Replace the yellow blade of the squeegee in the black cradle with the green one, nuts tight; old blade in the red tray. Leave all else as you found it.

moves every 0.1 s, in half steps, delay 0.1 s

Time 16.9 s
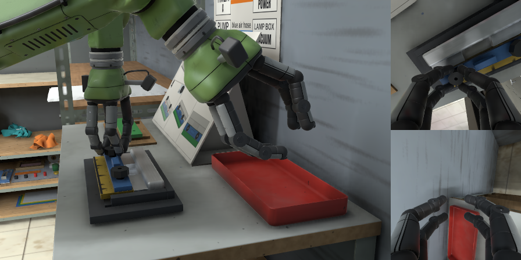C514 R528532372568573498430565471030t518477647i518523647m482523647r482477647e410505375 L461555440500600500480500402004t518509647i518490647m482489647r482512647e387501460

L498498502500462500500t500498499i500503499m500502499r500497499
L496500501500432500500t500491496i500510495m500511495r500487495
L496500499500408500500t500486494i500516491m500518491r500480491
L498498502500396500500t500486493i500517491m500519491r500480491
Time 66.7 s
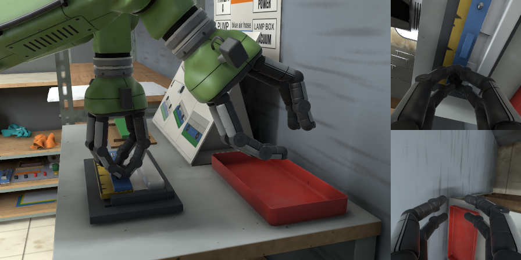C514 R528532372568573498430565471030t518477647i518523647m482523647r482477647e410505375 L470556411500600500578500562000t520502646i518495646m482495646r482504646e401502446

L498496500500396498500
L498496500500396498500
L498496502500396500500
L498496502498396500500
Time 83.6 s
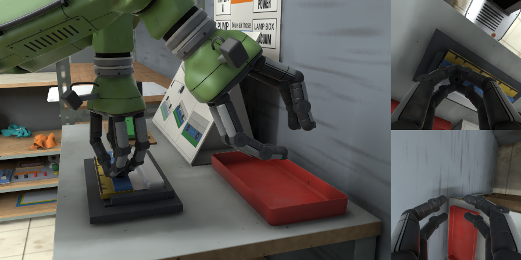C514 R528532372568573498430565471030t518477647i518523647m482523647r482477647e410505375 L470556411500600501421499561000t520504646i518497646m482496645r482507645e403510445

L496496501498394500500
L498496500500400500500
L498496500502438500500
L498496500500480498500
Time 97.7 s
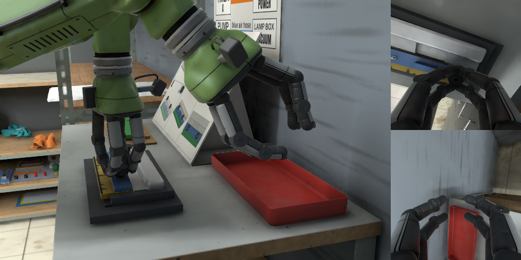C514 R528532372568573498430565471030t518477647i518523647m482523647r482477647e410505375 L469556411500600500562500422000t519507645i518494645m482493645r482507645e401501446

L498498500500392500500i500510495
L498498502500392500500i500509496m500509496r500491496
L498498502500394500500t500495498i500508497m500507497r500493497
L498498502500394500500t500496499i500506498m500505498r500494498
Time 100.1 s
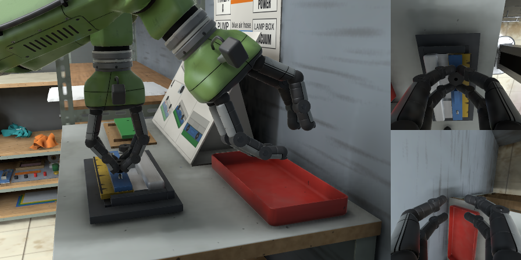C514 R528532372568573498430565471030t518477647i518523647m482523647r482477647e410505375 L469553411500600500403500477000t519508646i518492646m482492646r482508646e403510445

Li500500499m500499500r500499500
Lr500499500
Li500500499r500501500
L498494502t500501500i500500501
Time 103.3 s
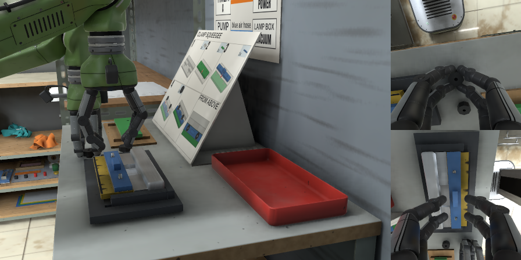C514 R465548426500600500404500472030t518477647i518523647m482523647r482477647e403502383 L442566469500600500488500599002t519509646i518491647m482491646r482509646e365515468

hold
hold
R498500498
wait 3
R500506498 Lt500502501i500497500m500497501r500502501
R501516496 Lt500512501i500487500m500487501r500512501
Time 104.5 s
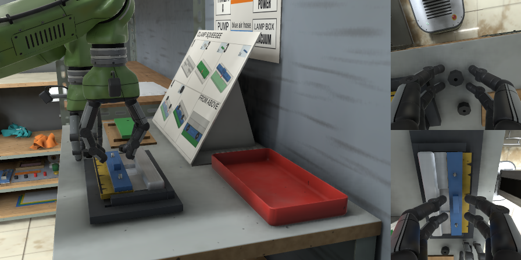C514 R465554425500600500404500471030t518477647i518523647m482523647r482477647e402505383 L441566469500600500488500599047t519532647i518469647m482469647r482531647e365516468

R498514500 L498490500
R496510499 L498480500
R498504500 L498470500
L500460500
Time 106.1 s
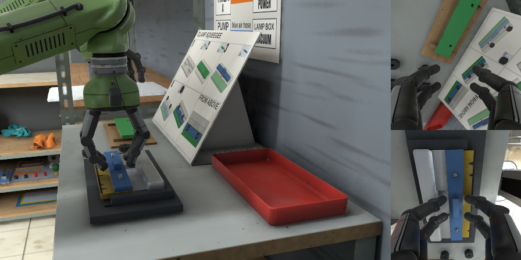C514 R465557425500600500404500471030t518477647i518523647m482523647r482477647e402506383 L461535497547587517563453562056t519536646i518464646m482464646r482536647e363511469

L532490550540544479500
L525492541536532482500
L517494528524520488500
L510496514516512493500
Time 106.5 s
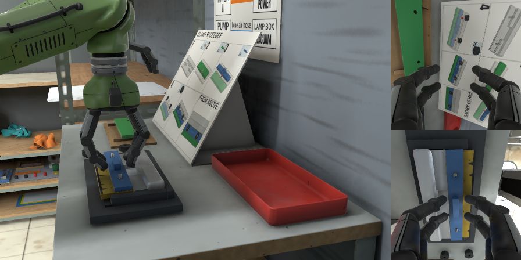C514 R465557425500600500404500471030t518477647i518523647m482523647r482477647e402506383 L468532507564573523569432525056t519536646i518464646m482464646r482536647e361514469

R498500498 L503498505507506495500
L500500500502502498500
hold
hold
hold
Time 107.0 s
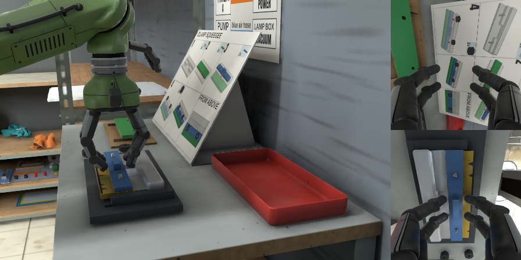C514 R465557425500600500404500471030t518477647i518523647m482523647r482477647e402507383 L469532509566571524569430519056t519536646i518464646m482464646r482536647e360515469

hold
L498500498
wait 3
Rt500505500i500495500m500495500r500505500
hold
Rt500505500i500495500m500495500r500505500
Rt500505500i500495500m500495500r500505500
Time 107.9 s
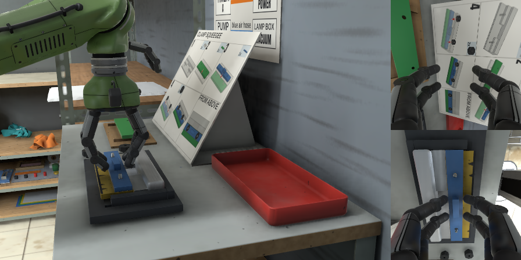C514 R465557425500600500404500471024t518480647i518520647m482520647r482480647e402507383 L469532508566571524568430519056t519536646i518464646m482464646r482536647e360515469

Rt500505500i500495500m500495500r500505500
Rt500505500i500495500m500495500r500505500
Rt500505500i500495500m500495500r500505500
Rt500505500i500495500m500495500r500505500
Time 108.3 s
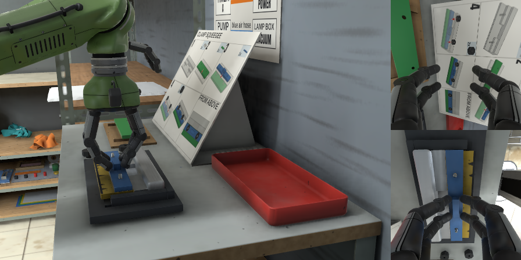C514 R465557425500600500404500471012t518486647i518514647m482514647r482486647e402507383 L469532508566571524568430519056t519536646i518464646m482464646r482536647e360515469

Rt500499500i500499500m500498500r500502500
Rt500506497i500490496m500491496r500509496
Rt500513494i500481491m500482491r500518491
R498498500t500518491i500475487m500476487r500524487
R498490500i500477488
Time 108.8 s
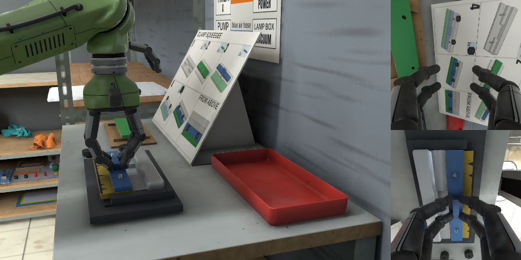C514 R465557425500600500404500471007t518488646i518512646m482512646r482488646e402507383 L469532508566571524568430519056t519536646i518464646m482464646r482536647e360515469

R498482500i500477488 L498498498
R498474500t500516492
R498470498
R498472498
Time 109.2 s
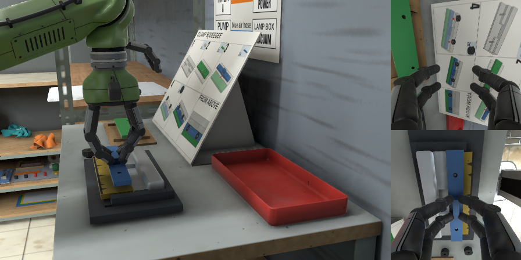C514 R465553425500600500404500471006t518489646i518511646m482511646r482489646e402505383 L470532508566571524569430519056t519536646i518464646m482464646r482536647e360515469

R498478500
R500488500
hold
hold
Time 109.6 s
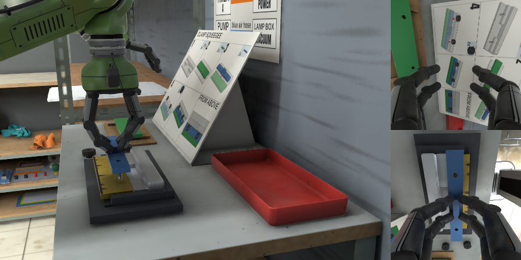C514 R465549425500600500404500471006t518489646i518511646m482511646r482489646e403503383 L469532508566571524568430519056t519536646i518464646m482464646r482536647e360515469

R498498500
R498496500
R500490498
R505484497
R517486495
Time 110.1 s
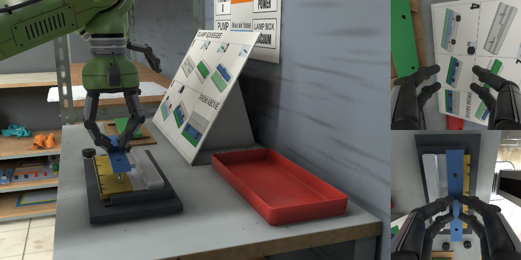C514 R465548425500600500404500471006t518489646i518511646m482511646r482489646e403503383 L470532508566571524568430519056t519536646i518464646m482464646r482536647e360515469

R532490492
R545492488
R555494486
R570496482
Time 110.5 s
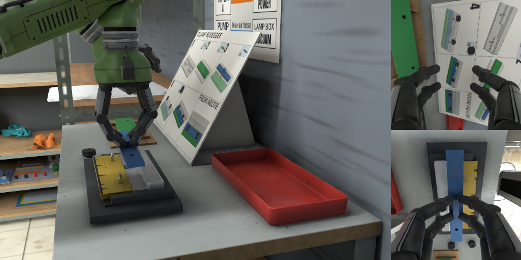C514 R472546423500600500404500471006t518489646i518511646m482511646r482489646e408501385 L469532508566571524568430519056t519536646i518464646m482464646r482536647e360515469

R583498480
R591502478
R592508476498500498500
R577524479
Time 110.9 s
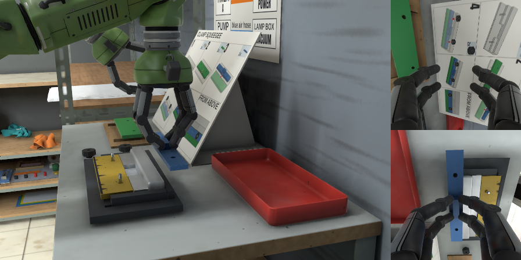C514 R490547419499600500404499471006t518489646i518511646m482511646r482489646e422498389 L470532508566571524568430519056t519536646i518464646m482464646r482536647e360515469

R557540486
R534546490
R515544495
R502538498
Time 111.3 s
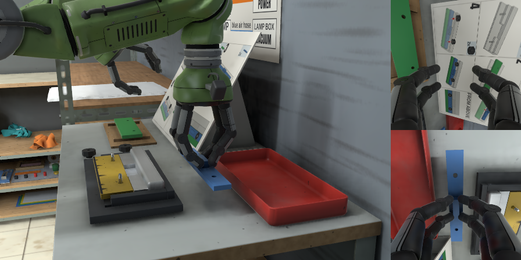C514 R504555416499600499404499470006t518489646i518511646m482511646r482489646e432499390 L470532508566571524569430519056t519536646i518464646m482464646r482536647e360515469

R498530500
R496524499
R498520500
R498514500
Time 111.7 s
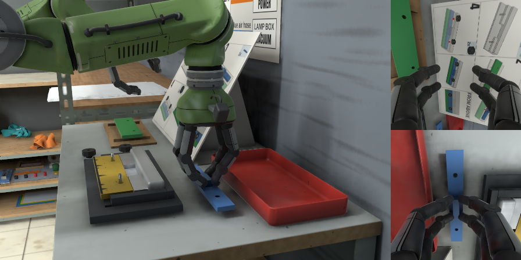C514 R505562416500600499404499471006t518489646i518511646m482511646r482489646e432502390 L469532508566571524568430519056t519536646i518464646m482464646r482536647e360515469

R498508500
R498504500
hold
hold
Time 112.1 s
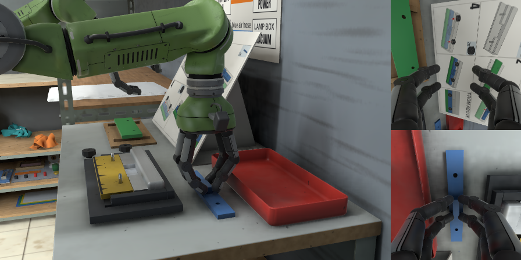C514 R505565416500600499404500471006t518489646i518511646m482511646r482489646e432503390 L470532508566571524568430519056t519536646i518464646m482464646r482536647e360515469

Rt500508496i500487494m500488495r500512495
Rt500501500i500499500m500499500r500501500
Rt500499500i500501500m500501500r500499500
Rt500499500i500501500m500501500r500499500
R498492500t500498500i500502500m500502500r500498500
R498482500t500498500i500502500m500502500r500498500
R498470498t500491500i500509500m500508500r500492500
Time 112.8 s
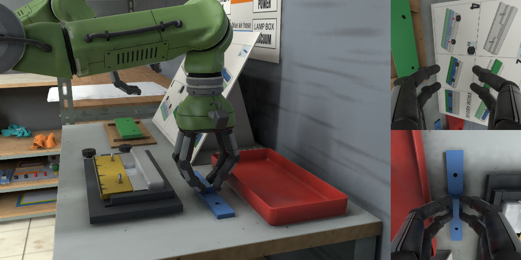C514 R505564416500600499404500471012t518486647i518514647m482514646r482486646e432502390 L470532508566571524569430519056t519536646i518464646m482464646r482536647e360515469

R496460499t500486500i500513500m500513500r500487500
R487450502t500483500i500517500m500518500r500483500
R475444504500500498500t500486500i500515500m500515500r500485500
R448450509501500496500m500510500r500490500
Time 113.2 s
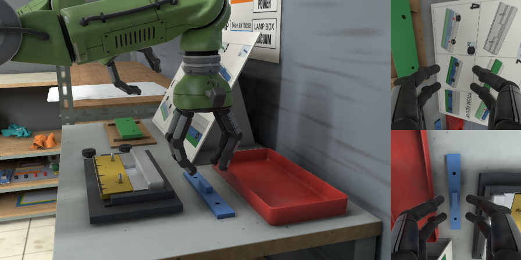C514 R503554416501600499404501471043t518470647i518529647m482529647r482472647e431500390 L470532508566571524569430519056t519536646i518464646m482464646r482536647e360515469

R422462516503500496500
R403480519503500496500
R397496520501500496500
R399504520501500496500
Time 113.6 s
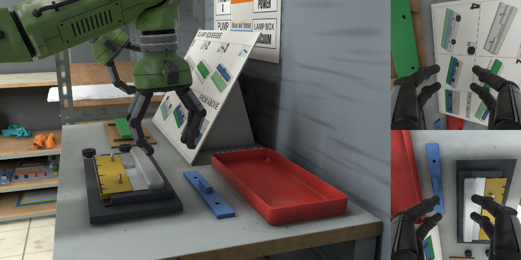C514 R486548419506600501404506471055t518464647i518535647m482535647r482465647e417502387 L469532508566571524568430519056t519536646i518464646m482464646r482536647e360515469

R405506520503500496500
R420506516503500496500
R437504511502500498500e453504477
R456502508e470500485
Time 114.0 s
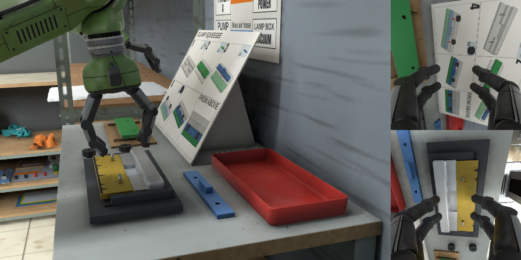C514 R467548423510599502405510471055t518464647i518536647m482535647r482465647e400506381 L469532508566571524568430519056t519536646i518464646m482464646r482536647e360515469

R473502505500500500500e483500491
R486502501
hold
hold
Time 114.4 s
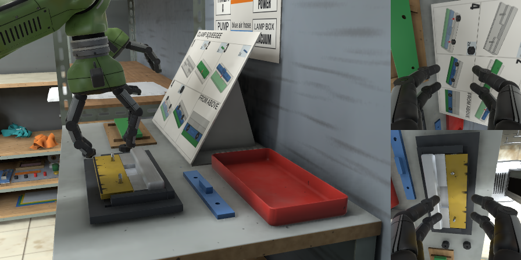C514 R463549424510599503405511471055t518464647i518536647m482535647r482465647e396506379 L470532508566571524569430519056t519536646i518464646m482464646r482536647e360515469

R498508500
R498518500
R496528497
R498534498
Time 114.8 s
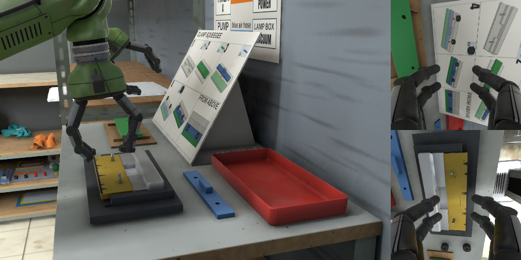C514 R462552425510599503405510471055t518464647i518536647m482535647r482465647e396507379 L470532508566571524568430519056t519536646i518464646m482464646r482536647e360515469

R498534498502500500500
R498530498
R496524499
R496516499
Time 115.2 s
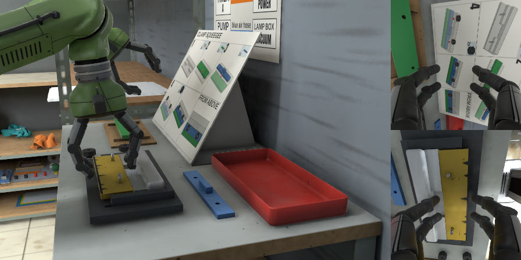C514 R462559424509600503405510471055t518464647i518536647m482535647r482465647e395510378 L470532508566571524569430519056t519536646i518464646m482464646r482536647e360515469

R498512500
R498510500
hold
hold
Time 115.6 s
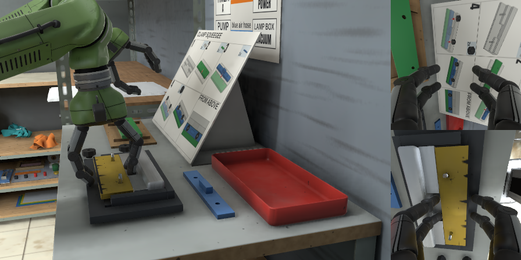C514 R462562424509600503405510471055t518464647i518536647m482535647r482465647e394511378 L469532508566571524568430519056t519536646i518464646m482464646r482536647e360515469

hold
R500500498t500505500i500495500m500495500r500505500
hold
Rt500505500i500495500m500495500r500505500
Rt500501500i500499500m500499500r500501500
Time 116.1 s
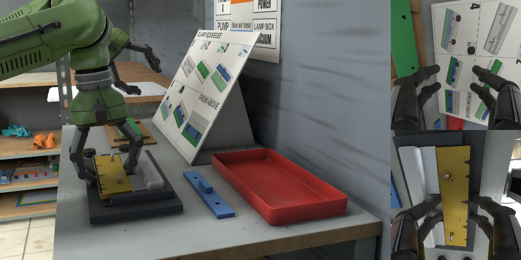C514 R463562424510599503405510471048t518468647i518532647m482532647r482468647e395511378 L470532508566571524569430519056t519536646i518464646m482464646r482536647e360515469

Rt500505499i500492499m500492499r500508499
Rt500511497i500484496m500484496r500516496
Rt500515496i500478494m500479494r500522494
R498498498
R498492498i500480494
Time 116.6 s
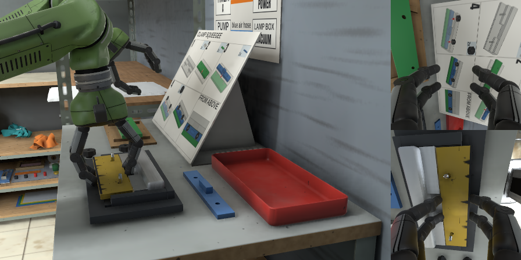C514 R463562424510599503405510471045t518470646i518530646m482530646r482470646e394511378 L470532508566571524568430519056t519536646i518464646m482464646r482536647e360515469

R498486500
R498480500
R498476500
R498470500
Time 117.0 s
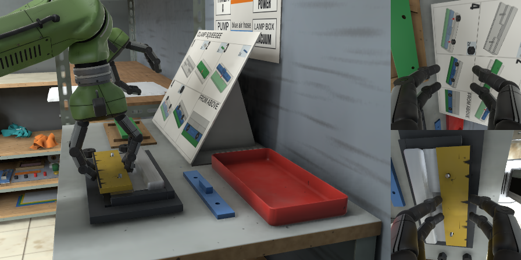C514 R462559424510599503405510471045t518469646i518530646m482530646r482470646e395510378 L470532508566571524568430519056t519536646i518464646m482464646r482536647e360515469

R498466500
R500472498
R498482498
R498490500
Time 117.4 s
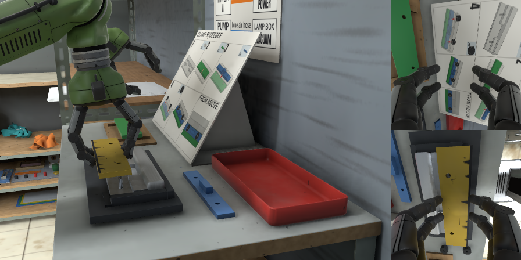C514 R463553424510599503405510471045t518470646i518530646m482530646r482470646e395508378 L469532508566571524568430519056t519536646i518464646m482464646r482536647e360515469

hold
hold
hold
R507496495 L496500501499500504500
R518496491 L491504504496500509500
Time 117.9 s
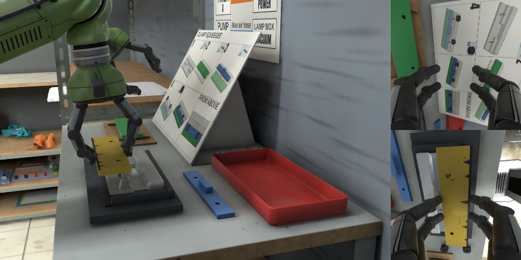C514 R463552424509599503405510471045t518470646i518530646m482530646r482470646e395508379 L470532508566571524569430519056t519536646i518464646m482464646r482536647e360515469

R527496487 L484508511493500519500
R537494484 L479512517491500529500
R550492481 L474516522488500534500
R561492476500502500500 L471520523485500540500
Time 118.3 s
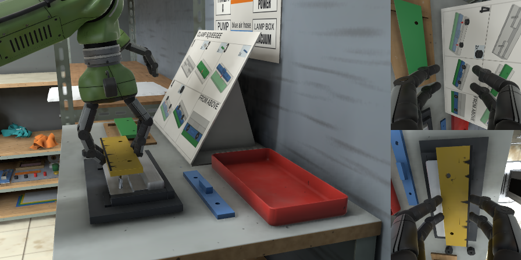C514 R469552422509600503405510471045t518470646i518530646m482530646r482470646e399507380 L466534511556580520577441522056t519536646i518464646m482464646r482536647e365513471

R578494475 L469522525484500542500
R594494476 L469526525486500542500
R602496484 L469536523487500540500
R605500490 L474544520487500536500
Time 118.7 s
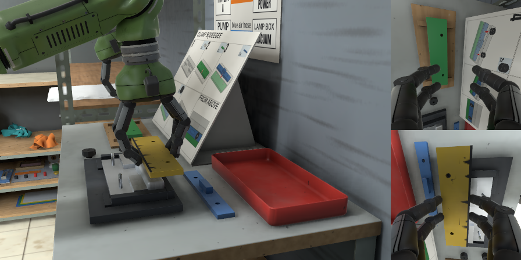C514 R486551417508600503404509472045t518470646i518530646m482530646r482470646e412505384 L459540516529595510591469527056t519536646i518464646m482464646r482536647e376506477

R608502499 L481550513491500527500
R604504507500502498500 L489550506496500513500
R601506512 L493538503
R594508517 L496522499
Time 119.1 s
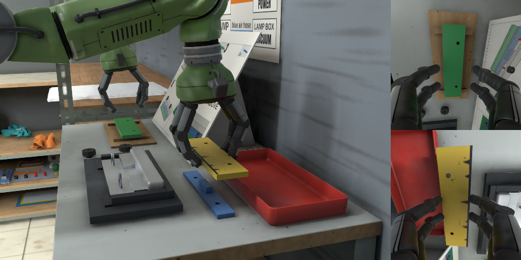C514 R510552416507600503404508472045t518470646i518530646m482530646r482470646e433499390 L455552519509600503595490528056t519536646i518464646m482464646r482536647e382504481

R580506516
R562504515
R541502511 L498498500
R521500506
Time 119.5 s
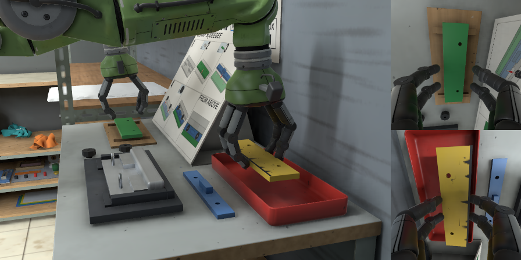C514 R529554420507600503404508473045t518470646i518530646m482530646r482470646e450491394 L455555519509600503595490528056t519536646i518464646m482464646r482536647e381505481

R508500503
hold
hold
hold
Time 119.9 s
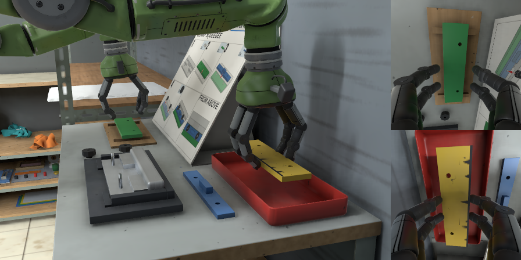C514 R532555421508600503404509473045t518470646i518530646m482530646r482470646e453489395 L455555519509600503595490528056t519536646i518464646m482464646r482536647e381505481

R496508499500498498500
R492520497
R491528496
R494528499
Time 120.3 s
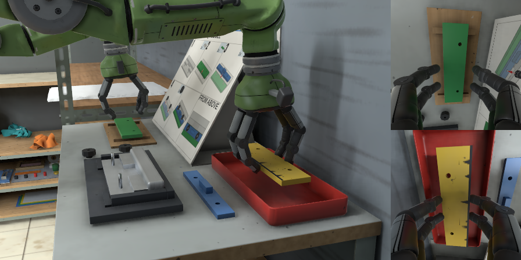C514 R531557421509600503405510472045t518470646i518530646m482530646r482470646e452490395 L455555519509600503595490528056t519536646i518464646m482464646r482536647e381505481

R496526499
R498520500
R496514499
R496508497
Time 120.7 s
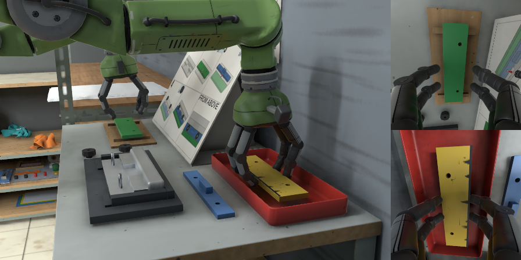C514 R531563421509600503404510472045t518470646i518530646m482530646r482470646e452492395 L455555519509600503595490528056t519536646i518464646m482464646r482536647e381505481

R496504497
hold
hold
R498498500500498500500t500507499i500490498m500490498r500510498 L498508500
